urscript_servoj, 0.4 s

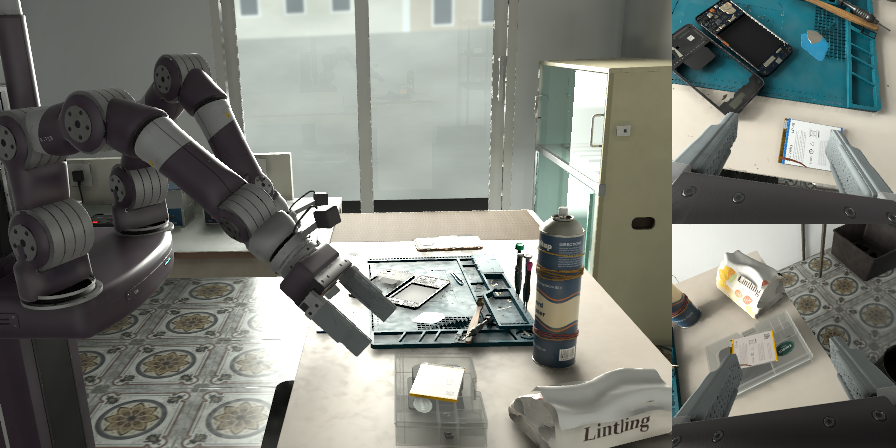R joints 22 -3 70 57 30 6 148, 594 -392 145, 74 -24 -62, -31 -95 0, 94. L joints -36 27 16 103 -88 23 -62, 511 -34 70, 63 2 -78, 1 -100 -2, 94. Torso joints 556. Camera 616 -1124 496, -8 96 -28, 100 7 -4
servoj([0.3819, -0.0516, 1.2176, 0.9948, 0.5293, 0.0971, 2.5759]) # right
rq_move(0) # right
servoj([-0.6330, 0.4738, 0.2829, 1.8047, -1.5357, 0.3993, -1.0892]) # left
rq_move(0) # left
set_torso([0.556])

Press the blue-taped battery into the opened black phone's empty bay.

servoj([0.3819, -0.0525, 1.2194, 0.9925, 0.5308, 0.0993, 2.5751]) # right
servoj([-0.7202, 0.5974, 0.2939, 1.6748, -1.5272, 0.4353, -1.0296]) # left
